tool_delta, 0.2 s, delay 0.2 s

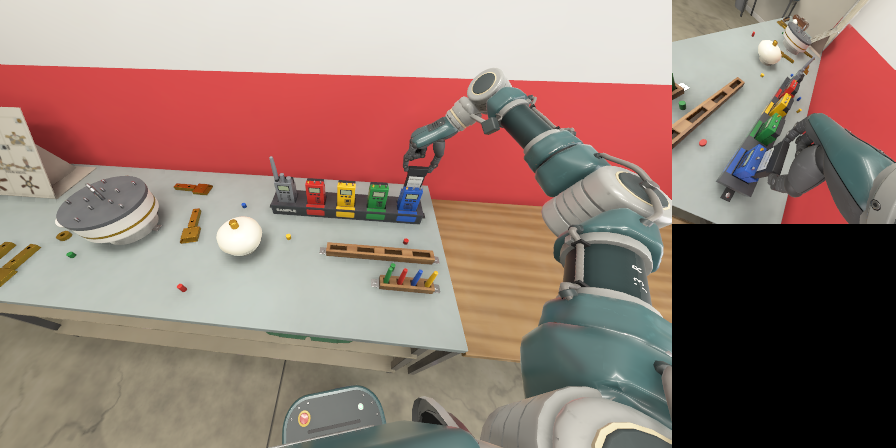R 232 390 530, 1 100 0, -100 1 9, 32, tips 15 14 124, 15 77 125, 7 45 63, -10 42 56, -22 42 51. Base. Head -9 50. Camera 1378, 0 77 64, 100 0 0

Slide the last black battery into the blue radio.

R499500527500500500485t500522496i503477495m500500500r500500500l500500499 B500500500
